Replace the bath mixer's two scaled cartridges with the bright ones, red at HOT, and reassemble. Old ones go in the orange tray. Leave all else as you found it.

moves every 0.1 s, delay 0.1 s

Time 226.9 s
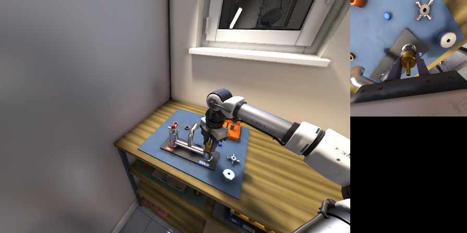C535 R538615351500600500525500403036e587557276

R501500500500556500500e500498499
R501500500500557500500e500499500
R501500500500557500500e501503500
R501500500500556500500
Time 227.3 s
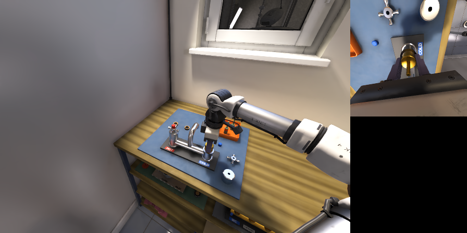C535 R538615351501600500446500416036e587556276

R501500500500556500500e500500499
R500500499500556500500e501502500
R500500499500556500500e501501499
R500500499500556500500e501503500
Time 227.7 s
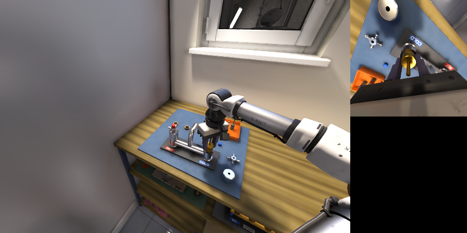C535 R538615351501600499402501482036e587556276

R500500499500556500500
R500500499500556500500e500500500
R500500499500556500500e501502500
R500500499500556500500e501500499
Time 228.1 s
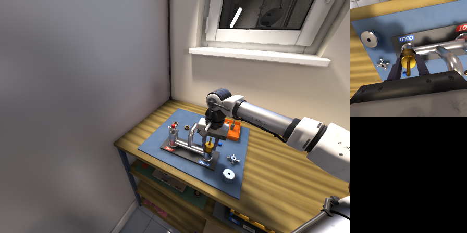C535 R538615351501600499426501567036e587556276

R500500499500556500500e501503500
R500500500501557500500
R500501500501557500500e500500499
R500500500500552500500e501503501
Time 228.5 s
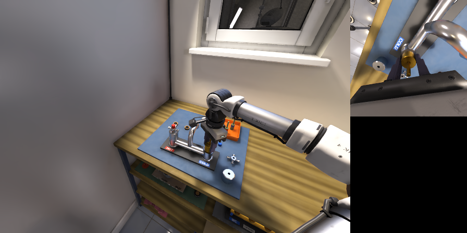C535 R538615351501600499495501600036e587555276

R501500500500546501500
R501500500500539501500
R500500500500531500500
R500500500500519500500
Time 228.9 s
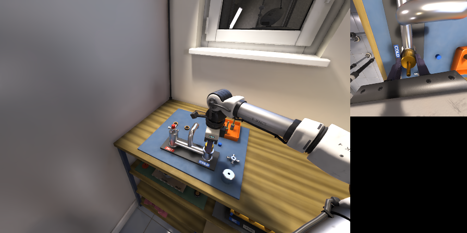C535 R538615351500600499547501588036e586554275

hold
hold
R500500500500503500523
hold
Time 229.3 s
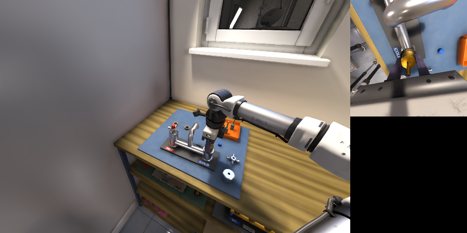C535 R538615351500600499552500585036e586553275

hold
hold
hold
hold
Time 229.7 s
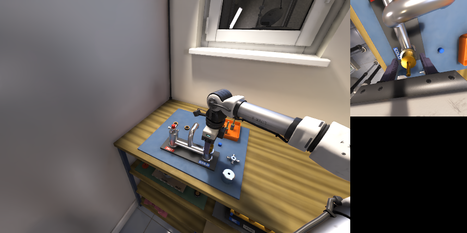C535 R538615351500600499554500584059e586553275

R500499500
R500490500500498500500
R500479500500497500500e498495500
R500467500500496500500e496491499
R500462500500495500500e495488498
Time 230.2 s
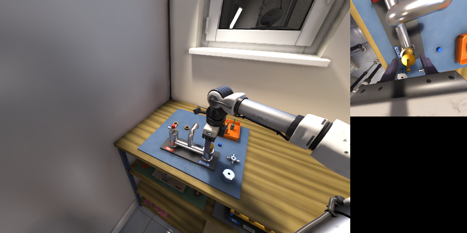C535 R538609351500600499552501586059e585551274

R501468496500494500500
R505482491500494500500
R511501483500494500500
R516515474500494500500
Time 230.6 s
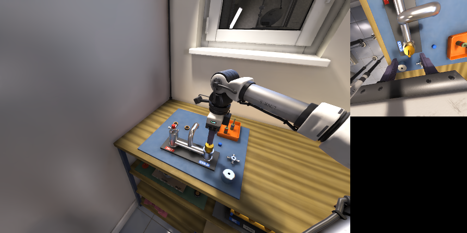C535 R541599347500600500543500590059e585548270

R520526468500494500500
R521532466500495500500
R521536466499495500500
R519535468499494500500
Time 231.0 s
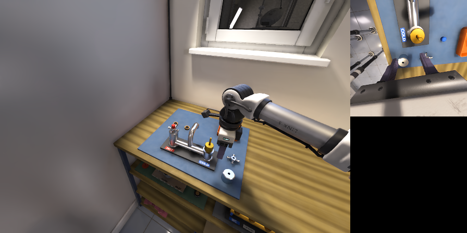C535 R549611333500600500536500593059e591556254

R515528476500495500500
R510520484500496499500e504515482
R505511492
hold
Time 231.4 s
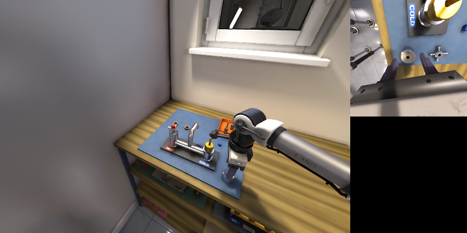C535 R554621326501600500530500595059e593562245

hold
hold
hold
R501505500
R501511500
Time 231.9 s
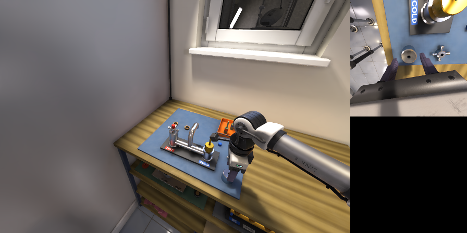C535 R554622326501600499530500595059e593563245

R500516500
R500517501
R500514500
R500509500
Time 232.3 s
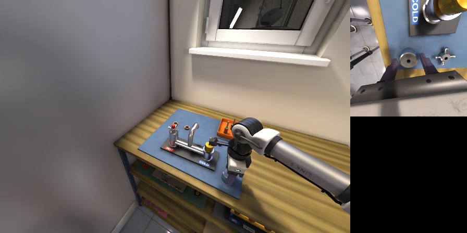C535 R554628326501600499530500595059e594565245

R500504500
hold
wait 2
R500500500500500500460
R500500500500500500460
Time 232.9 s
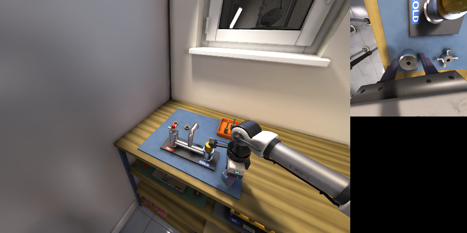C535 R554629326501600499530500595059e594566246

R500500500500500500460
R500500500500500500460
R500500500500500500490
R500500500500500500490
R500495500500500500490
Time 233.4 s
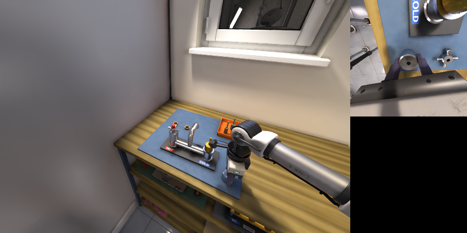C535 R554629326501600499530500595044e594566245

R500486500
R499474502
R498462504
R495454508
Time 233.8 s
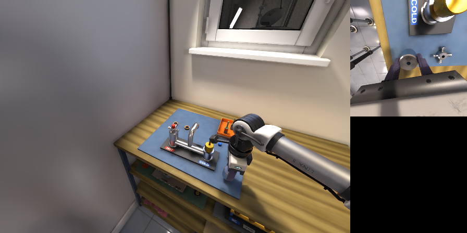C535 R553616327501600500530500595044e592561246

R491453514e494480517
R486456521
R483460526
R481465531
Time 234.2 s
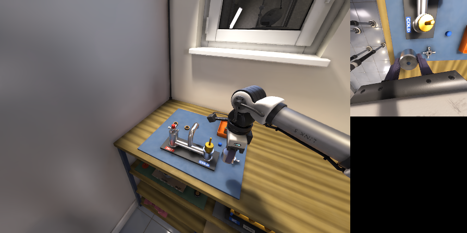C535 R547598336501600499530500595044e589551255

R479471535500500501500
R479481533
R482492528
R488506520
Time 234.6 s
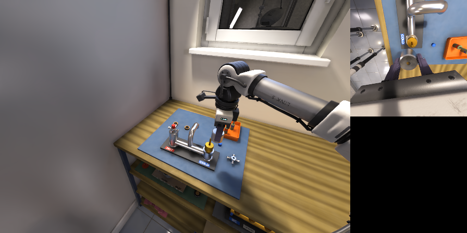C535 R540591348500600499530501595044e584545271

R493521512
R497528505
R500526501
R500518500
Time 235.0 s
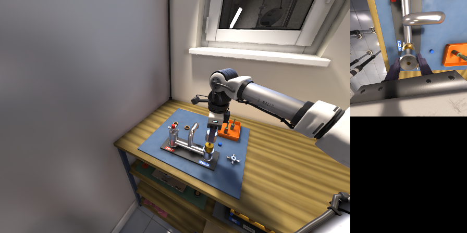C535 R538601351500600499530501595044e584549274

R500509500
hold
hold
R501502499e502504500
R501504499
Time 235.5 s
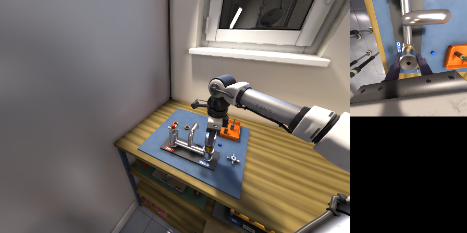C535 R538603351500600499530501595044e585550274

R500507499
R500509499
R500512500
R500515500
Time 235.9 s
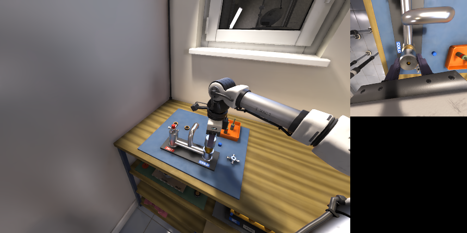C535 R538607351500600499530501595044e586552274

R500516500
R500515500
R500512500
R500508500
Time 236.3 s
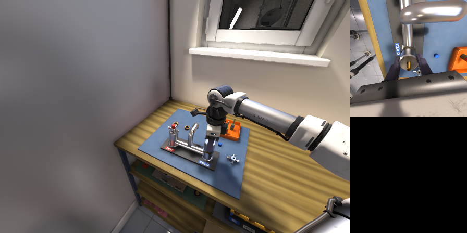C535 R538613351500600499530501595044e586554275

hold
hold
R500501500500500500515
hold
hold
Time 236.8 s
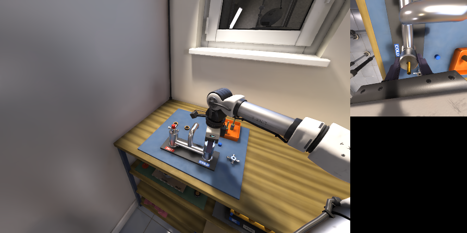C535 R538614351500600500530500595044e586554275

hold
hold
hold
R500494500500498500500
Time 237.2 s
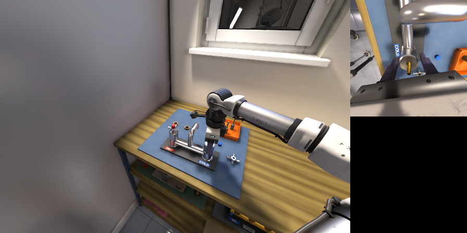C535 R538614351500600500530500595059e586555275

R500484500500495500500
R500472500500492500500
R500462500500489500500
R503465499500487500500
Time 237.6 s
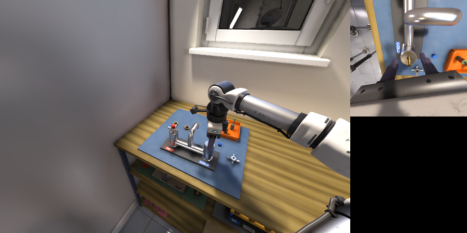C535 R538601351500600500517500599059e585551274

R508478499500486500500e501501498
R517497498500487500500
R527515497500487500500
R535528496500487500500
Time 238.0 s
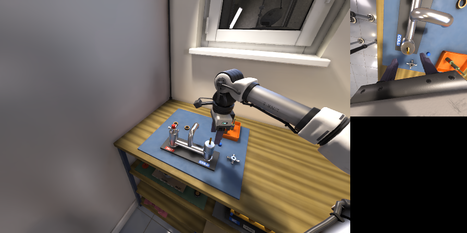C535 R547602350500600500497500600059e587554271

R537537496500487500500
R537540496500486499500
R536540495500486499500
R531535496500488500500
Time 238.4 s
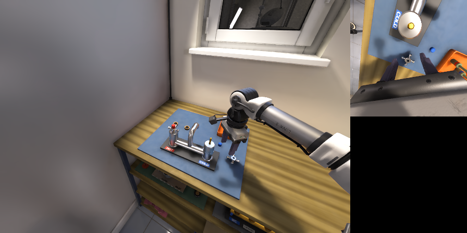C535 R562619348500600499477501597059e592565264

R523528497500490500500
R513518499500493499500
R506507500
hold
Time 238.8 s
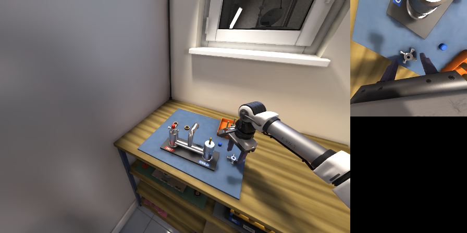C535 R567625348500600499469501595059e594570262

hold
hold
R500505499500500500488
R500510499
R501514500
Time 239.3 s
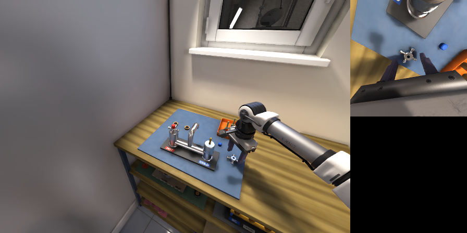C535 R567626347501600499469501595058e594571262

R500515500
R500513500
R500509500
R500504500
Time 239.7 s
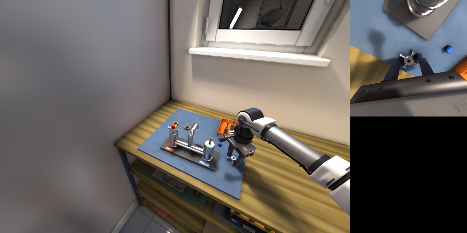C535 R567632347500600499469501595047e594573262

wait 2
R500500500500500500460
R500500501500500500460
R500500501500500500460
hold
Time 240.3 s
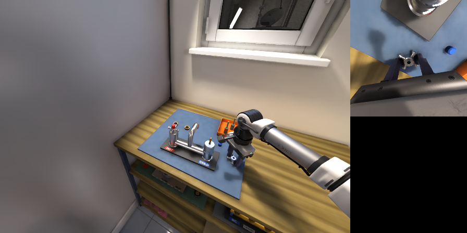C535 R567632348501600499469501595047e594573262

hold
R500500500500500500467
hold
hold
R499495500
